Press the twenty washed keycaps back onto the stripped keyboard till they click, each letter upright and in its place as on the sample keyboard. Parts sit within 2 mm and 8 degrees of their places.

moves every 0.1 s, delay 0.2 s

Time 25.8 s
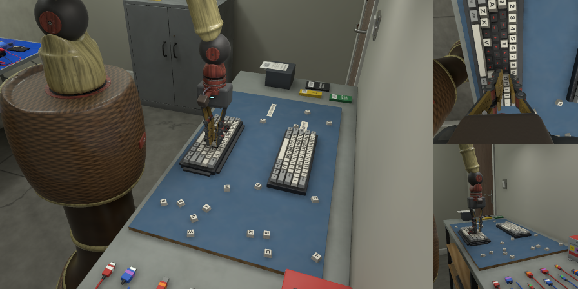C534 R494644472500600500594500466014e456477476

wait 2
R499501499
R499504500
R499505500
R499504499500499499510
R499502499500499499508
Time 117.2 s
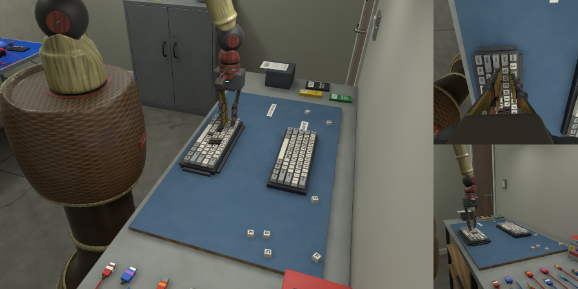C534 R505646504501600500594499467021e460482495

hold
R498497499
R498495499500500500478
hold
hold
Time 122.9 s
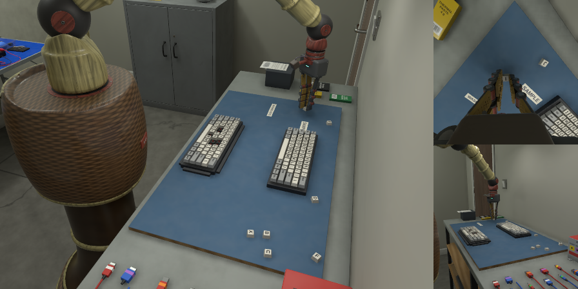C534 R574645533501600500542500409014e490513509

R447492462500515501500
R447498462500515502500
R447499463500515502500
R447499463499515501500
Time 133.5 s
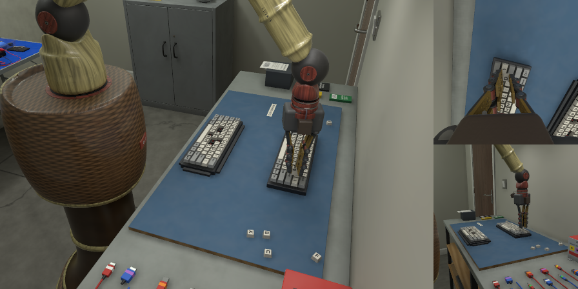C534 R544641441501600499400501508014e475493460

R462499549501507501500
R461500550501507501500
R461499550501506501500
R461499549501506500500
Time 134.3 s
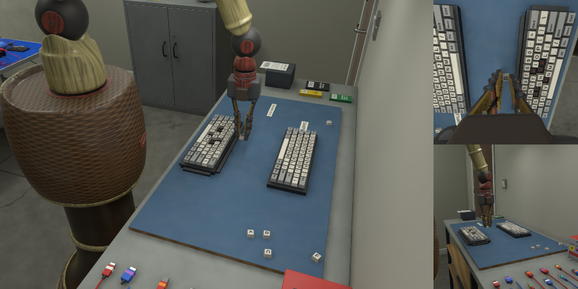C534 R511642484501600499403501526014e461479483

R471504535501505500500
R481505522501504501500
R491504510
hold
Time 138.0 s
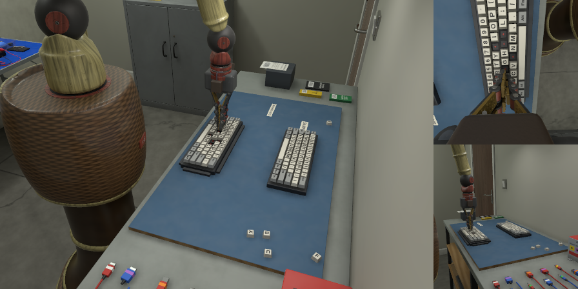C534 R499647500500600500406501533000e459480493

hold
hold
R498500499500500501500
R500491500500500501522
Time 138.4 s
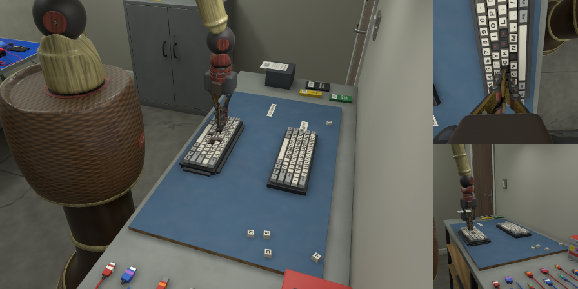C534 R499647500501600500406501533000e460481493

R511487502500499500500
R523487504500498499500
R538491506500497500500
R551495508500496500500
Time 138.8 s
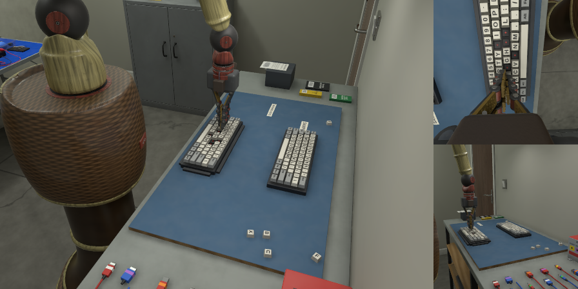C534 R503644501500600500405500532000e459479493

R559497509500495500500
R558498510500495500500
R557497510501496499500
R556497509501496499500
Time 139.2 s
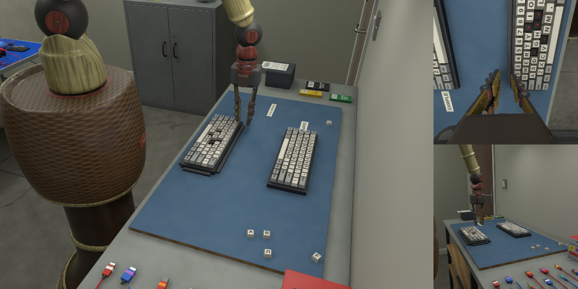C534 R525643505499600499404500526028e470487495

R556497509500496499500
R557498509500496499500
R557498510500495499500
R557498510500495499500
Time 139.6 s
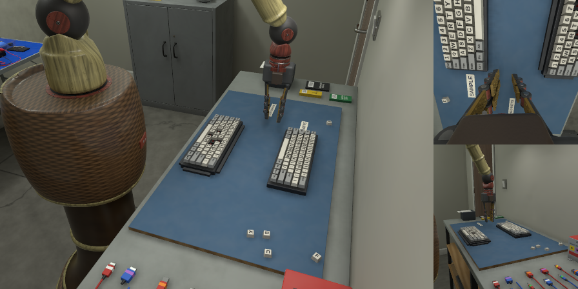C534 R552643510499600500402499520028e481497497

R557499510500495498500
R556500509501496498500
R555503509501496499500
R552506508500496499500
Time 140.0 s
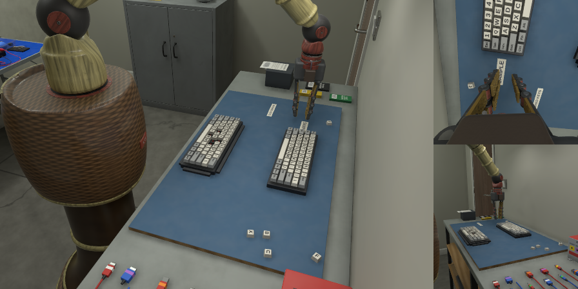C534 R574643514499600499401499514028e492513499

R538510506500497498500
R522512504500498498500
R508507501
R501500500
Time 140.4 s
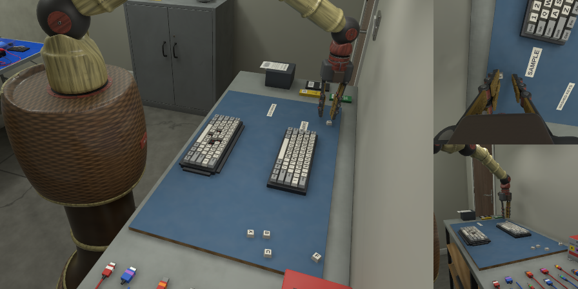C534 R594647517499600500400499509028e500532501

hold
hold
R498500499
hold
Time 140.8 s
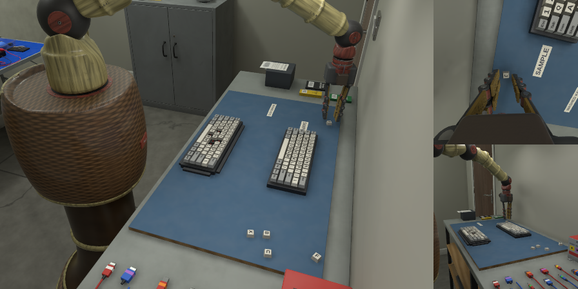C534 R595648518500600499400500508028e501533501

hold
R498499499
hold
hold
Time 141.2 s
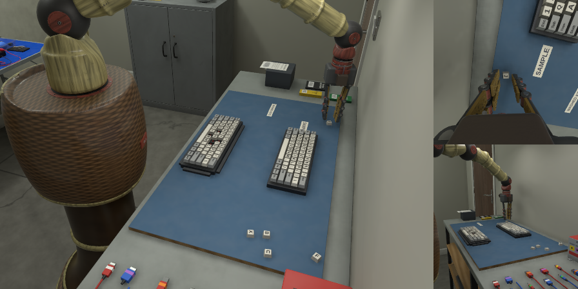C534 R595649518500600499400500508028e501533501

hold
R498503499
R498508499
R498508499
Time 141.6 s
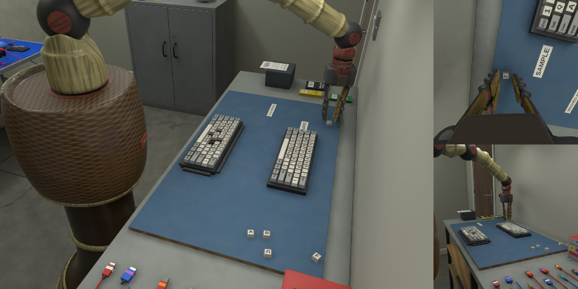C534 R595650518500600500400500508028e501534501

R499504499501500500482
hold
hold
hold
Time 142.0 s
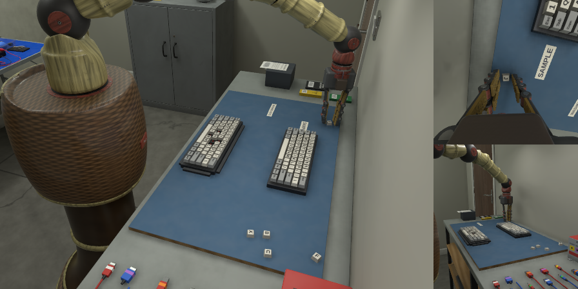C534 R595653518500600500400500508028e501536501

hold
hold
hold
hold
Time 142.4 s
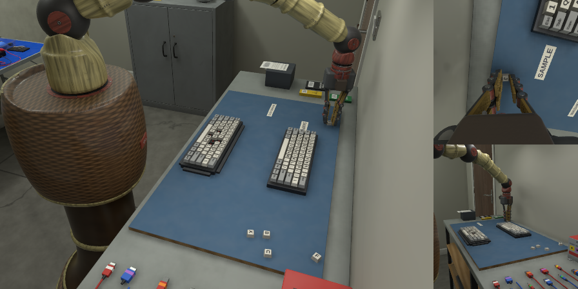C534 R595653518500600500400500508015e501536500

R497496499500498499500
R493486497500490499495
R486475494500481500500
R472472490500471500500
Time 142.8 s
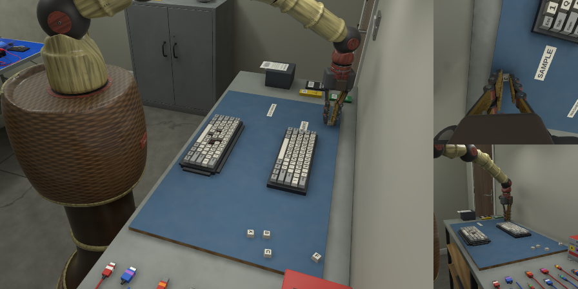C534 R594652517500600500400500502014e500533500

R458478485500465501500
R449485482500461501500
R445490481499458501500
R443496480499457501500
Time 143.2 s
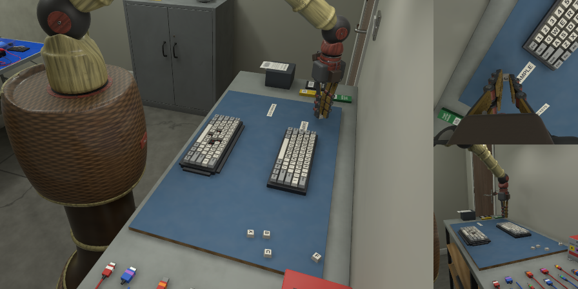C534 R579642512501600500411501455014e492512497

R443498480500457501500
R442499480500456502500
R442499480499456501500
R442499480499456501500
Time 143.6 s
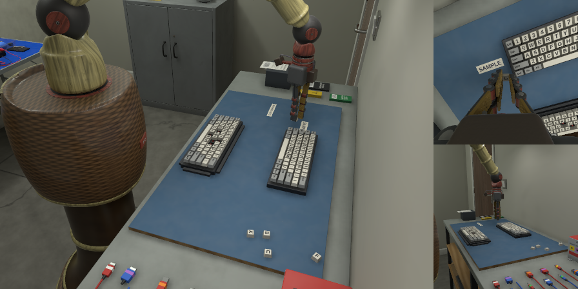C534 R555642504501600500455501411014e481497493

R442498480500456501500
R443498480500456501500
R443499480499456501500
R442499480499456501500
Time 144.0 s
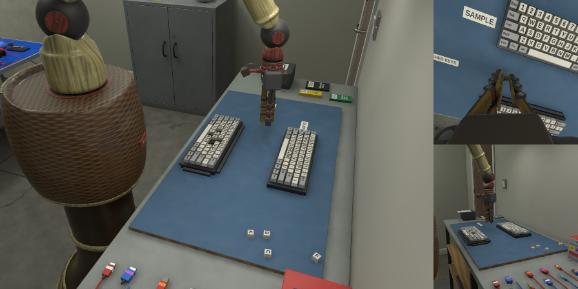C534 R528642494501600500526500403014e469486489

R442499480499457501500
R443500480500457501500
R444502480500456501500
R453504484500463501500
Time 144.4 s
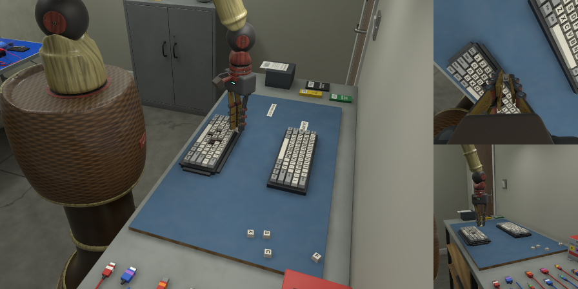C534 R507642487501600500573499432014e458479484

R468505489499474501500
R484504494499486501500
R494501498
R498499499500499500500
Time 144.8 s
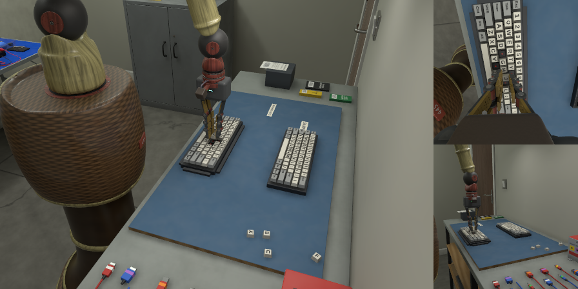C534 R492644482500600500594500466014e454477482

hold
hold
hold
hold
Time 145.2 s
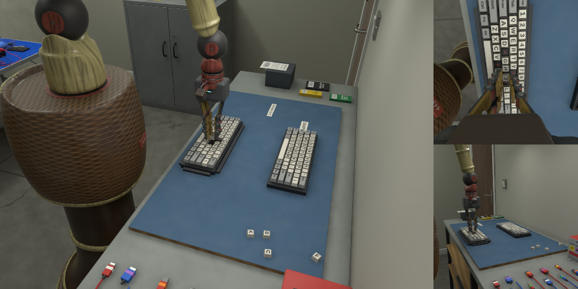C534 R492644482500600500594500467014e454477482

hold
R500498500
hold
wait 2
R499501499
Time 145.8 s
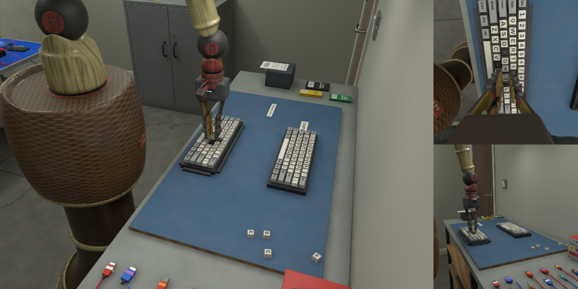C534 R492644482500600500594500467014e454477482

R499504499
R499505499
R499504499500500500510
R499501499500500500508
R499500499
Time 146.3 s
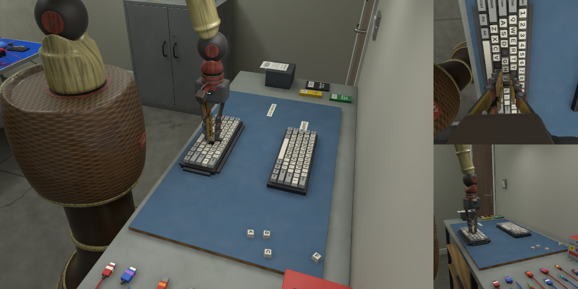C534 R492646482500600500594500467014e456478482

hold
hold
hold
hold
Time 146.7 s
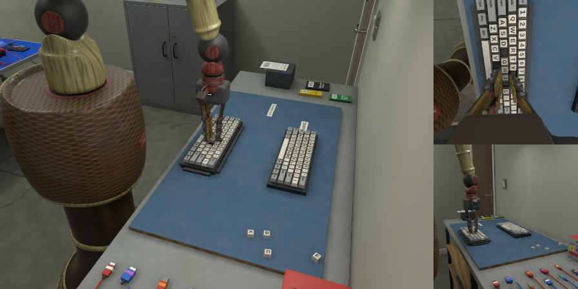C534 R493646482500600500594500467022e456479482

hold
R498497499
R498495499500500500478
hold
R499497500
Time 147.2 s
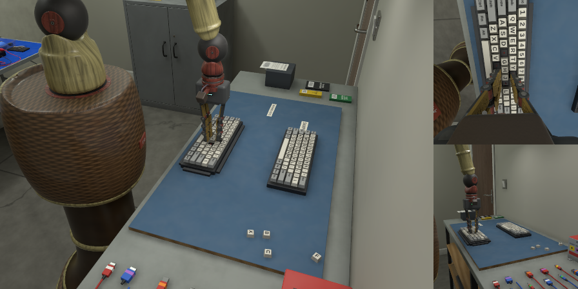C534 R492646482500600500594500467022e455478482

hold
hold
hold
hold
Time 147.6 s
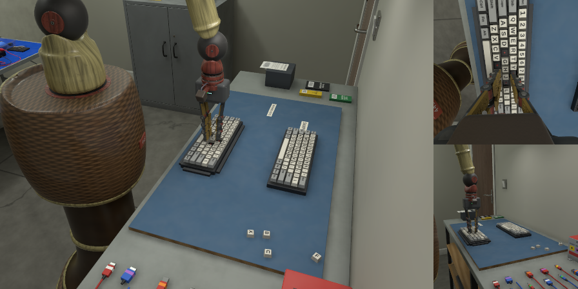C534 R492645482500600500594500467018e455478482

hold
R499499499
R499502499
R499506499
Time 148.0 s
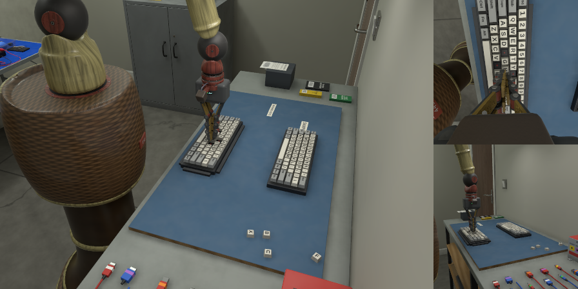C534 R492645482500600500594500467000e455478482

R499510499
R499512499
R499512499
hold
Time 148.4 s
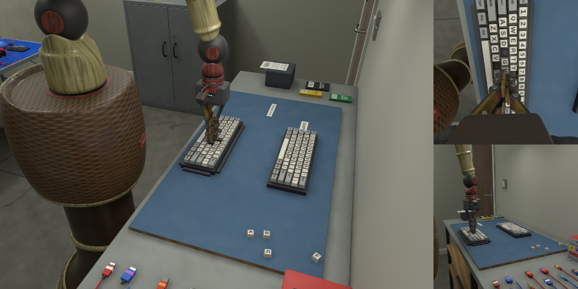C534 R493647482500600500594500467000e457479482

hold
R499501499
R499491497500501500522
R502487485500506499500
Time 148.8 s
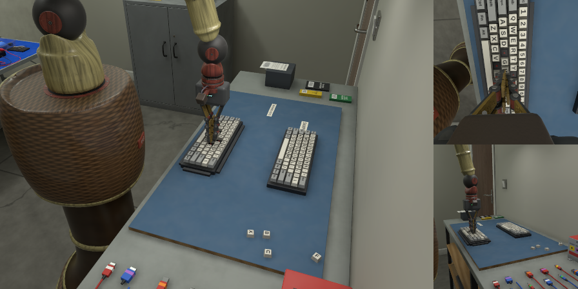C534 R493647482500600500594500467000e457480481

R505487471500512499500
R508491454500518500500
R513495442500523500500
R516497437499526500500
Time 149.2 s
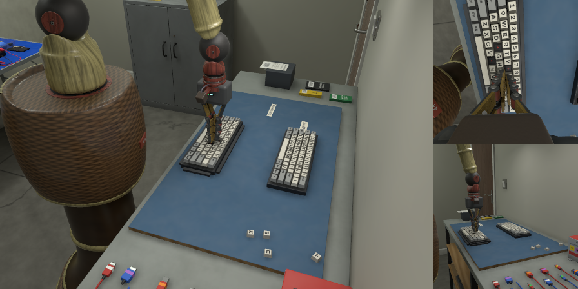C534 R495643474500600500590500456008e454477475

R515498436499526500500
R515498437499526500500
R514498437499526500500
R515498437499526500500
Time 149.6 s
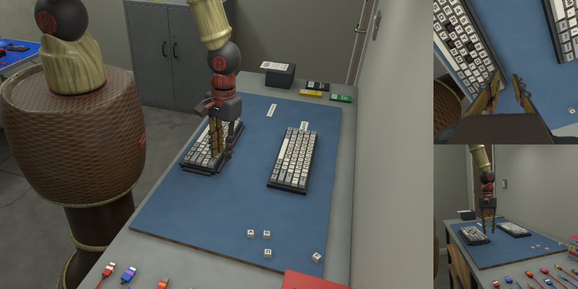C534 R501643447500600501568501427028e456480460

R515499437499526500500
R516499437499526500500
R515500437499525500500
R515502438498525500500
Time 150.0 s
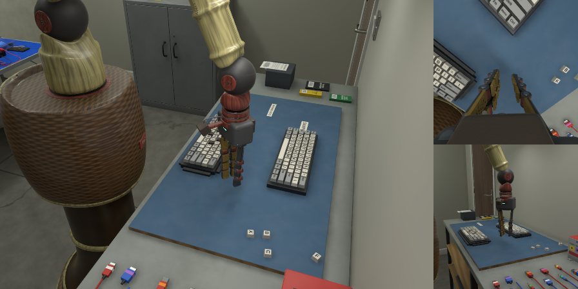C534 R508643421500600501535501407028e458486445

R514506442498525500500
R511510457499520500500
R507512475499513500500
R502508491498507499500
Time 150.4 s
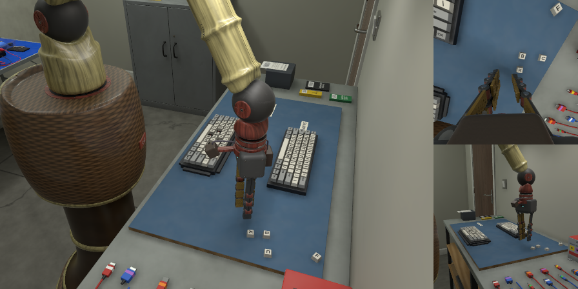C534 R515645395500600501500501400028e461495432

R500501499498502499500
hold
hold
hold
